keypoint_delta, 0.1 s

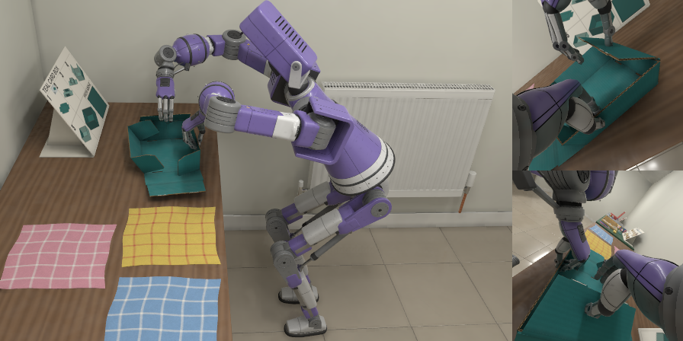R -263 911 1771, 2 99 -17, 9 -17 -98, 52, tips 16 11 124, 21 77 126, 4 77 125, -12 78 122. L -162 988 1712, 12 99 2, 99 -12 9, 0, tips 15 -38 124, 21 -51 126, 4 -50 124, -13 -46 121. Base. Camera 1051, 3 54 84, 100 -6 0

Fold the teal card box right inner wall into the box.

R496512492500496488499503520t499505500i500500500m500500500r500500500 L499506500501499498502500498t501469485i498519490m500503499r501503498 B500500500
